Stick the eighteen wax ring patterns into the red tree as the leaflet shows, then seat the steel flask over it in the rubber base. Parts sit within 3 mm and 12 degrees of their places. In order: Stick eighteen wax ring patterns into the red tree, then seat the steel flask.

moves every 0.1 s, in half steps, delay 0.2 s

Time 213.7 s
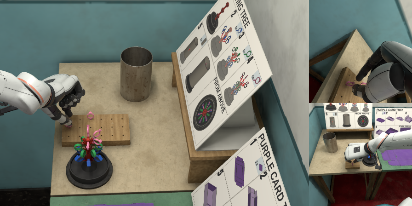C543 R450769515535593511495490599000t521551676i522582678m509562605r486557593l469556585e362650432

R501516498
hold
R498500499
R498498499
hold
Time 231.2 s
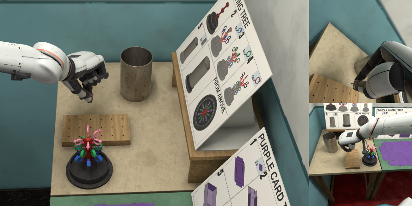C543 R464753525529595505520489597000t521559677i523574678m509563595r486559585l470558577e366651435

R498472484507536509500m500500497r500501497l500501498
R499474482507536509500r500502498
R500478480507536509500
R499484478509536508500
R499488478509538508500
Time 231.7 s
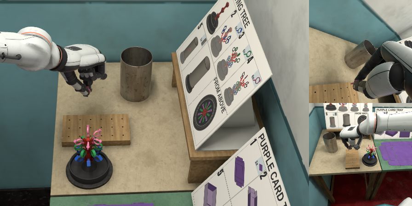C543 R463745521521598502554486583000t521559677i524574678m509564590r486560580l469560573e360650431

R497492477508538508500
R497492477508536506500
R497496477509536504500
R494498478509536504500
R491502481507536503500
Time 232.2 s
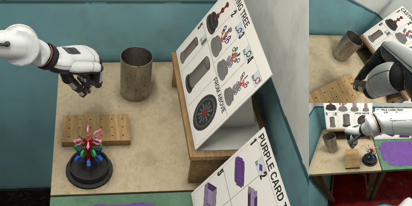C543 R463742516515599506580485558000t521559677i524574678m509564590r486561580l469560573e354650427

R490504483507538503500
R489504485508538501500
R487504486506538501500
R487504486507540499500
R487502486507538499500
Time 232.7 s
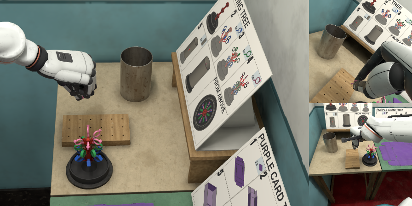C543 R461742511515598511595483525000t521559677i524574678m509564590r486561580l469560573e351650423

R487502486506536501500
R487502484506538501500
R487502484508540501500
R490500483508538501500
R490500483506538501500
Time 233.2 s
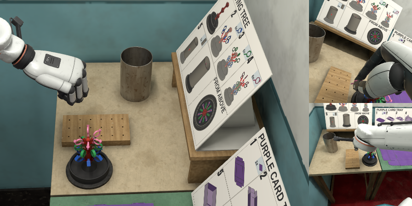C543 R458742508521597513597481488000t521559677i524574678m509564590r486561580l469560573e352650423

R491500481506538502500
R491498481506538501500
R491498481506538501500
R490500483504538500500
R491498481506538501500
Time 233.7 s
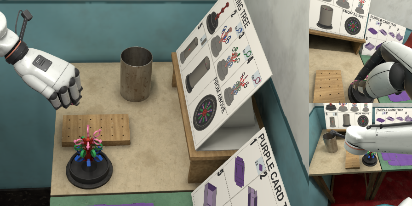C543 R456740504526596513586483453000t521559677i524574678m509564590r486561580l469560573e354650426

R491500481506538501500
R491498481506538502500
R493500482504540500500
R493500482504538500500
R493502482504538500500
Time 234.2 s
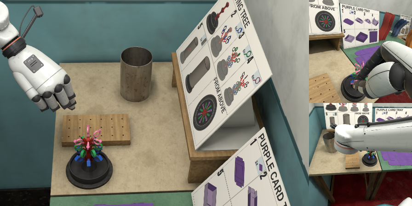C543 R454739499532594510564486424000t521559677i524574678m509564590r486561580l469560573e358650432

R493500482506540501500
R494500484506538501500
R494500484504536500500
R496500490502522501500
hold
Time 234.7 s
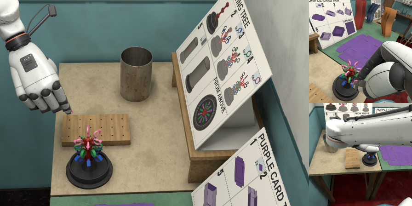C543 R452738494536593504532491406000t521559677i524574678m509564590r486561580l469560573e362651439

hold
hold
R498500499500500500500
R498500495501510498500
R498498490503524497500
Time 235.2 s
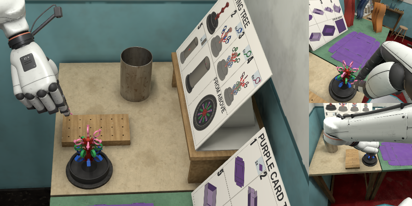C543 R452738493536593501523492403000t521559677i524574678m509564590r486561580l469560573e364651441

R497498488505534498500
R497498488507538499500
R498500488505540498500
R500502489505538498500
R503506488505538498500
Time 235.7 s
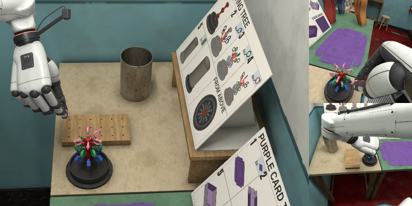C543 R451738491538592495496496400000t521559677i524574678m509564590r486561580l469560573e367652445

R505506487505538498500
R509510489505538498500
R514516488503538497500
R519522486503528497500
R526526485503512499500
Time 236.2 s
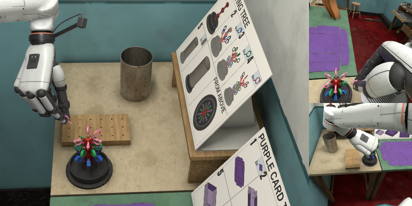C543 R452740488537592485460501408000t521559677i524574678m509564590r486561580l469560573e374655452

R524526484
R517518490500500500500
R509508493
R502502496
R499500497
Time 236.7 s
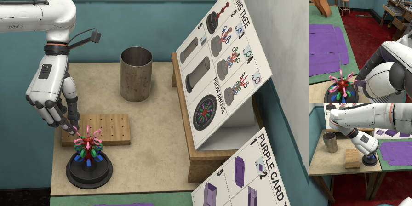C543 R458747485536592482451502413000t521559677i524574678m509564590r486561580l469560573e380658455

hold
Rt502507497i501495498m500500499r499500499l501500499
hold
hold
R499498497
hold
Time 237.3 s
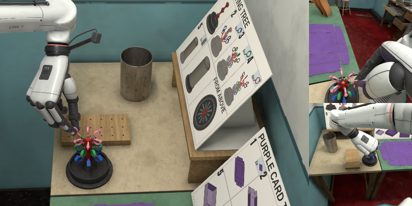C543 R458747485536592482451502413000t522560676i524574678m509564589r485561579l469560572e381658455

hold
R504504495
R509510495
R509510495
R506508496
R506506496
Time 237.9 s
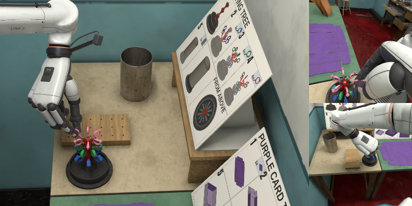C543 R459748484536592482451502413000t522560676i524574678m509564589r485561579l469560572e381658456

R506504496
R504504495
R502504494
hold
hold
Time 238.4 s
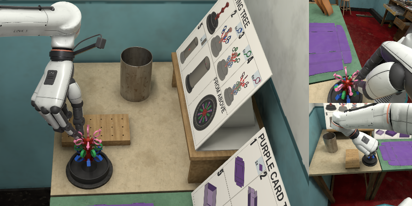C543 R461750484536592482451502413000t522560676i524574678m509564589r485561579l469560572e383659456

Rt501504499i500497499
Rt500502500i500499500
Rt500499500i500501500l500500501
Ri500501500l500500501
Rt500498500i500502500l501500500
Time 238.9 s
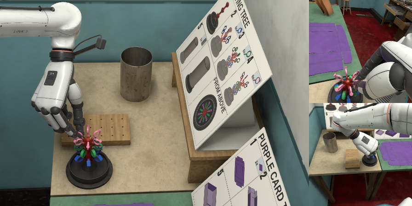C543 R461750483536592482451502413000t521559676i523574678m509564589r485561579l469560572e383659456

Rt501498500i500503500l501500499
Rt501497500
R501498498
Rt500499500m500500501r500500501l500500501
Rt499499500i499502500m500500503r500499502l500499502
Rt499498500m500498510r500497509l501497507
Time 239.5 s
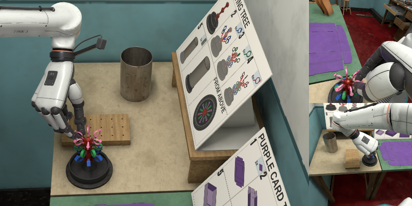C543 R461750483536592482451502413000t522555676i524577678m509564589r485561579l469560572e383659456

Ri499502500m500499507r500498506l502495507
Rm500497507l501498507
R496498498t500497500i499503500m500498505r501498505l500501504
R490498502m500499505l501501504
R482496506r500498504
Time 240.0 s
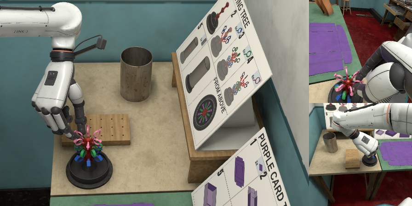C543 R461750483536592482451502413000t521553676i523580678m509561599r486558587l469555581e383659456

R474488511m499501502r500500503
R469480513m499501502l500499501
R470480509r500501502
R475484507
R488490503
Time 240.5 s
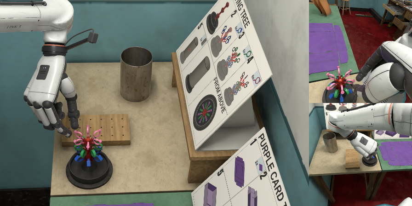C543 R455747486536592482451502413000t521551676i522582678m509561604r486556593l470555584e380658456

hold
hold
R499500497
R497498501500498500500
R498490514499486502500
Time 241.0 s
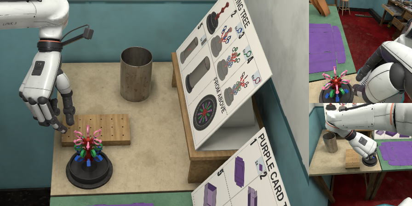C543 R453746487536592482451502413000t521551676i522582678m509561605r486557594l469555585e379657455

R499484528498472504500m500500501
R508480538496466505500
R521480544495464507500
R532480548495462507500
R537478551494462504500
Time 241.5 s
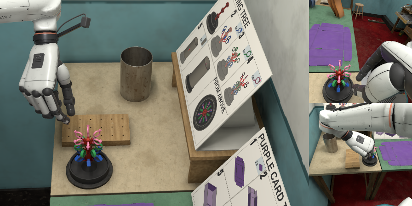C543 R454743495536593488470499404000t521551676i522582678m509561606r486557594l469555585e377657456

R539478551494462504500
R539480551496462505500
R538482549496464505500
R536482548496464505500
R535484550498462504500
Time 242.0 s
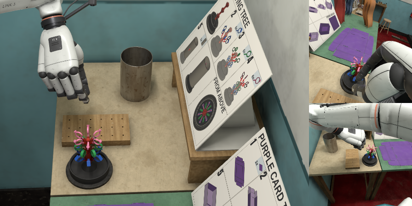C543 R465738509533594494506492401000t521551676i522582678m509561606r486557594l470555585e379660462

R533484549498462504500
R530486547498462504500
R531488550498460504500
R530490547498462506500
R530490547499462506500
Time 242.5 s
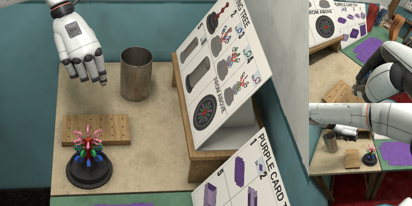C543 R474734524528596501541489409000t521551676i522582678m509561606r486557594l470555585e381663466

R532492548500462504500
R529492549500462504500
R530494552499462506500
R533496551499462506500
R534498552499462506500
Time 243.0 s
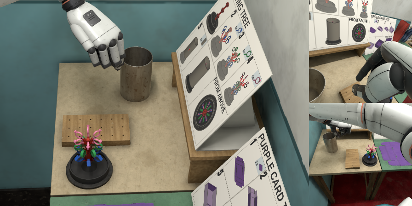C543 R482733538519598506571490430000t521551676i522582678m509561606r486557594l470555585e384665469

R534496552502464505500
R535498556502462505500
R532500553501462507500
R533502551501462507500
R531504546502464505500
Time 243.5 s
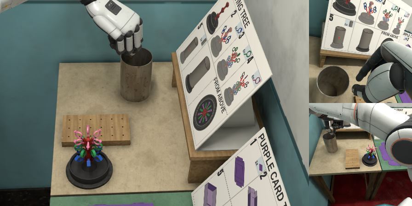C543 R491733554509599508591495460000t521551676i522582678m509561606r486557594l470555585e390671474

R527508540502466505500
R520514530501470503500
R513522516502480501500
R503526503
R501516498
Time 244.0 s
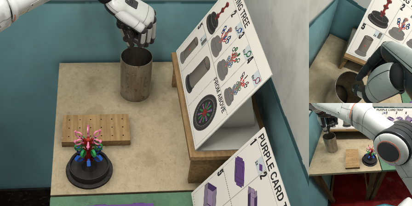C543 R497736565501600507599500490000t521551676i522582678m509561606r486557594l470555585e397679479

hold
hold
R500498496502500501500
hold
hold
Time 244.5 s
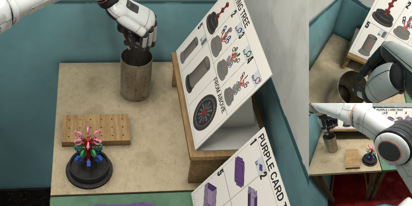C543 R498739566501600508600500491000t521551676i522582678m509561606r486557594l470555585e397679478

Ri500501501
Rt500493502i500510503m500500506
Rt499473504i500528504m499507530
Rt500451503i503542503m497538560
Rt501447498i508544499m499571561
Rt501461494i510537494m500570535
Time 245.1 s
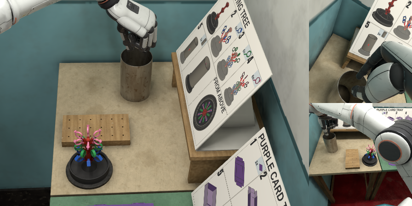C543 R498740565500600509600500491016t521541679i522595681m509562617r486557594l470555585e397679478

Ri508522495m503547509
Rt500493498m502522500
hold
hold
hold
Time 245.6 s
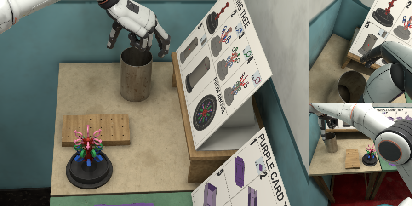C543 R498740565500600509600500491136t521484675i534649677m508645678r486557594l470555585e397679478

R500514496t500502501i500495501m500497500
R499532491t500507501i500489501m500492500
R499542491t500512501i500488500m500488500
R500540496t500506501i500495500m500495500
R499538497i500498500m500495500
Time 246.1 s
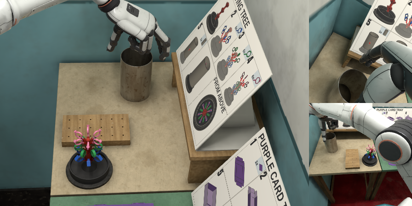C543 R498743565500600508600500491136t521486676i534642678m509645678r486557594l470555585e397678478

R499532497t500499500
R499522497
R499512497t500501499
R499504497t499500500i500499500
Rt500504501i500497500m500497500r500501498l501500499
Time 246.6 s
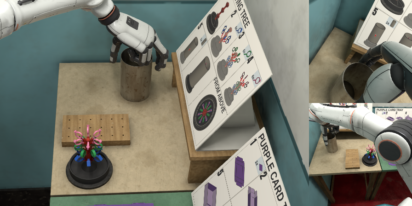C543 R498753565500600509600500491121t522493677i534636678m509636678r486557594l470555585e397679478

Rt500502500i501500500m501500500r500501500l501500500
Rt500502500i500499500m500499500
Rt500499499i500497500m500497500
Rt500504500i500495500m500495500
Ri500495500m500495500
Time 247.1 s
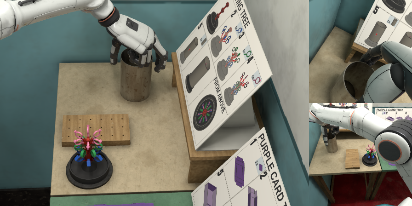C543 R498754565500600509600500491117t522496677i534634678m509635678r486557594l470555585e398679478

Rt500505500i500495500m500495500
Rt500504500i500495500m500495500
Rt500504500i500495500m500495500
Rt500504500i500495500m500495500
Rt500504500i500499500m500495500
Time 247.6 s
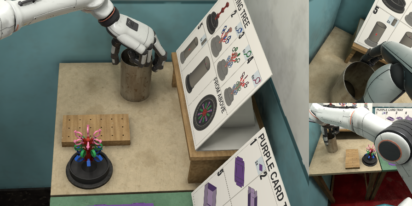C543 R498754565500600509600500491102t522502677i534626678m509626678r486558594l470555585e398679478

Rt500504500m500500501
Rt500504500m500501500
Rt499500500i500499500m500499500
Rt500508500i499494500m500494499r500500498l500501498
Rt501517500i499490500m500489499r499500496l500500496
Rt501523499i499487500m500487498r499500496l501500496
Rr500500496l501501496
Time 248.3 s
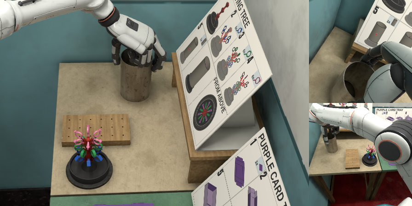C543 R498754565501600509600500491095t521507677i534624678m509624678r486558593l470556584e398679478

R499494497t501523499i499487500m500487498r500500496l501501496
R499488497r500501496
R499476497i499487500r500501496l500501497
R498462495t501524499r500501496l500501497
R493448480
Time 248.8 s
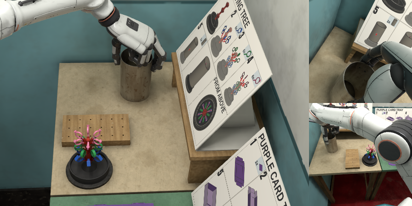C543 R498754565500600508600500491092t522509677i534622678m509622678r486557586l470557578e398679478

R488440462498502499500r499501496l500501497
R483436443
R477432427497504501500
R474434419497504501500r500502499l500501499
R474438419497504501500
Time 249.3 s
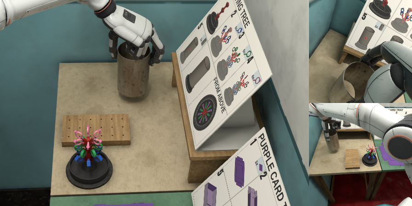C543 R495742558501600508600500490092t522508677i534622678m509622678r486559581l469559573e393672472

R472440414497506501500
R472442414497506501500
R470444413497506503500
R469446410497506503500
R471448409496506500500
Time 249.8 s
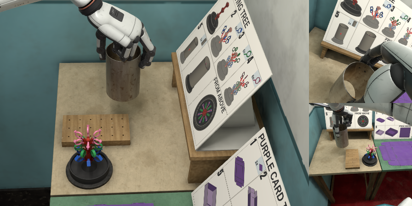C543 R488727536502600507599499485092t522508677i534622678m509622678r486560580l469560572e382659456

R469450409496506500500
R469456409497506501500
R468460406499506502500
R467468405499506502500
R467474405499506502500
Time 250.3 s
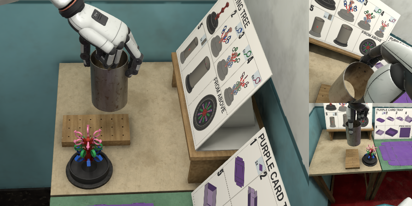C543 R479715511502600506598499480092t522508677i534622678m509622678r486560580l469560572e368652439

R468482406499506502500
R470486411502504501500
R476494429
R483498449500502500500
R491502475
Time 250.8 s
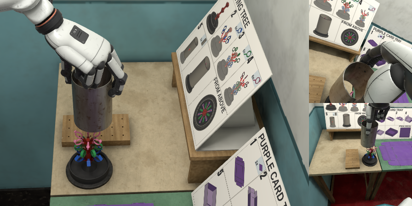C543 R471710487502600508597500475092t521508677i534622678m509622678r486560580l469560572e352650425

R497502492
hold
R500498500
hold
hold
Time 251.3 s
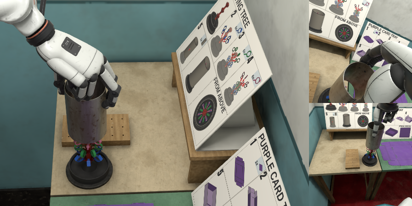C543 R468711480502600508597500474092t521508677i534622678m509622678r486560580l469560572e347650422

R501498498
R503504499
R500512500
R498518499
R498526499t503524499i498487500r500501499
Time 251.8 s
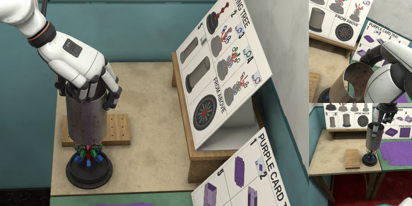C543 R469713480502600508597500474092t521508677i534622678m509622678r486560580l469560572e347650422

R499534497
R499544497
R499548497
R498552499
R498552499
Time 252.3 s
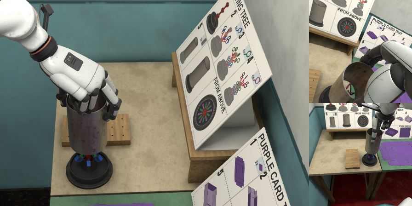C543 R469724480502600508597500475092t523508677i534622678m509621678r486561579l469560572e348650422

R498550499t500524499
R499544497
R499538497
R499532497
R498518499
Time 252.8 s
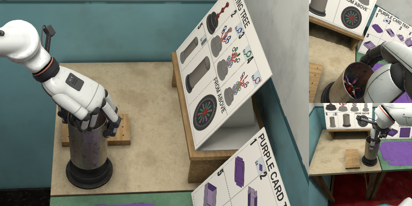C543 R469739480502600508597500475092t522508677i534622678m508621678r486561579l469560572e350650424

R498510499
hold
hold
R499494497
hold
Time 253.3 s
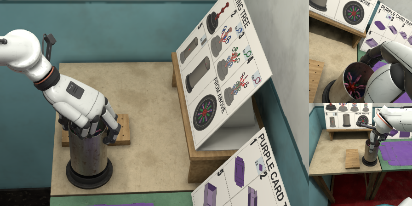C543 R469744480502600508597500474092t522508677i534622678m508621678r486561579l469560572e351650425

hold
R498502499
R499508502
R500510500
R499508497
R499508497
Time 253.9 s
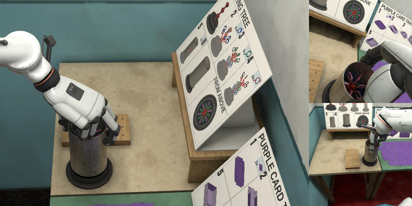C543 R469745480502600508597500474092t522508677i534622678m508621678r486561579l469560572e352650425

R498506499
R498506499
R498506499
hold
hold
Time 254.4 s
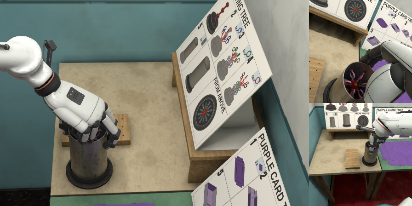C543 R469749480502600508597500474092t522508677i534622678m508621678r486561579l469560572e353650426

hold
R498504499t500512500i499494500m501494500
Rt500499500i500499500m500499500
Ri500501500m500501500
Rt500499500i500502500m500502500
Rt500499500i500502500m500502500
Rt500498500i500502500m500502500
